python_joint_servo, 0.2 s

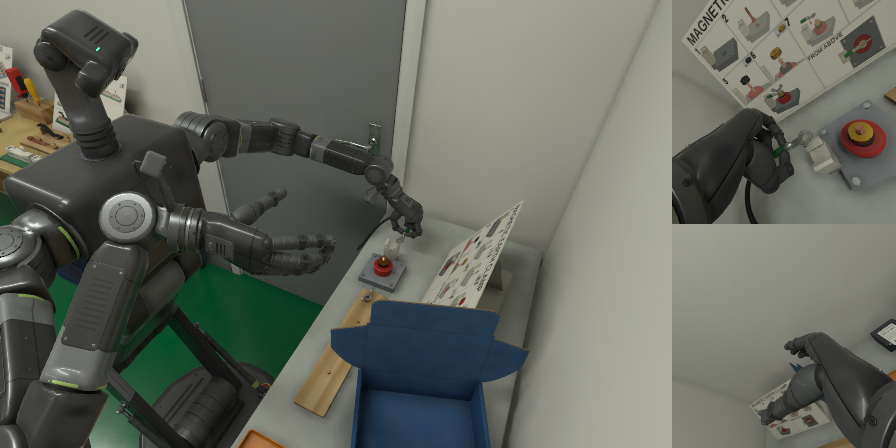R joints 79 36 -47 135 -141 82 -33, 424 -16 565, 40 90 -13, 90 -42 -14, 96, tips 15 -12 123, 21 106 124, 4 106 125, -13 107 122, -28 104 102. L joints -1 64 -4 85 67 -46 -4, 432 537 82, 1 0 -100, -100 0 -1, 0, tips 17 -36 105, 20 -56 107, 6 -45 63, -10 -43 56, -22 -42 51. Torso joints 387. Base. Camera 678 -413 962, -34 67 -66, 89 45 0
right.servo_j([1.372, 0.631, -0.824, 2.364, -2.462, 1.424, -0.571])
right.gripper.move(0.096)
right.move_thumb(0.015, -0.012, 0.123)
right.move_index(0.021, 0.106, 0.124)
right.move_middle(0.004, 0.106, 0.125)
right.move_ring(-0.013, 0.107, 0.122)
right.move_little(-0.028, 0.104, 0.102)
left.servo_j([-0.014, 1.120, -0.077, 1.477, 1.169, -0.794, -0.076])
left.gripper.move(0.000)
left.move_thumb(0.017, -0.036, 0.105)
left.move_index(0.020, -0.056, 0.107)
left.move_middle(0.006, -0.045, 0.063)
left.move_ring(-0.010, -0.043, 0.056)
left.move_little(-0.022, -0.042, 0.051)
torso.move(0.387)
base.move(0.000, 0.000, 0.000)

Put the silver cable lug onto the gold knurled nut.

right.servo_j([1.373, 0.630, -0.824, 2.364, -2.463, 1.425, -0.570])
left.servo_j([-0.116, 1.139, -0.038, 1.626, 1.074, -0.794, 0.089])
left.move_thumb(0.020, -0.051, 0.097)
left.move_index(0.022, -0.040, 0.097)
left.move_middle(0.006, -0.044, 0.063)
left.move_little(-0.021, -0.041, 0.051)
